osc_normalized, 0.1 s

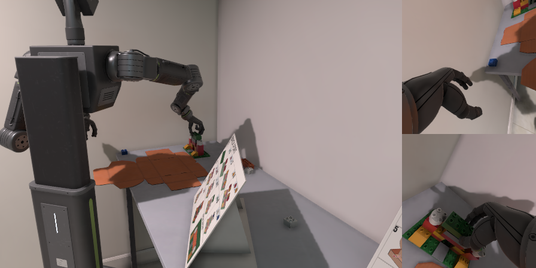R 617 -284 106, 2 0 -100, 60 -80 1, 27, tips 12 19 104, 19 58 105, 5 58 105, -9 36 47, -18 35 43. L 341 199 133, 0 0 -100, -100 0 0, 49, tips 13 -8 104, 20 -70 106, 5 -70 105, -8 -34 55, -18 -33 50. Base. Camera -952 -772 570, 92 27 -27, 28 -96 0

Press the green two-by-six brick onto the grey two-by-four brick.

[0.000, -0.001, 0.006, 0.000, 0.000, 0.000, 0.30, -0.009, -0.089, 0.019, 0.004, 0.050, 0.010, 0.003, 0.053, 0.014, 0.000, 0.000, 0.000, 0.000, 0.000, 0.000, 0.000, 0.000, 0.000, 0.000, 0.000, 0.000, -0.22, 0.000, 0.000, 0.000, 0.000, 0.000, 0.000, 0.000, 0.000, 0.000, 0.000, 0.000, 0.000, 0.000, 0.000, 0.000, 0.000, 0.000, 0.000]
